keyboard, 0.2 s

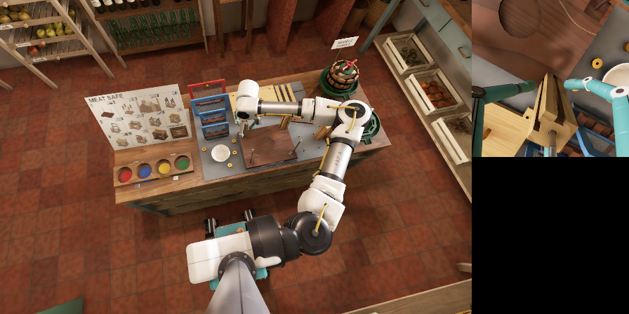R 38 963 519, -2 100 0, -97 -1 -23, 50, tips 0 -31 199, 28 15 199, -28 15 200. Base. Camera 1069, 0 93 36, 100 0 0

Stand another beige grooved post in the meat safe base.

> d1 r7 s1 middle 0 1 0
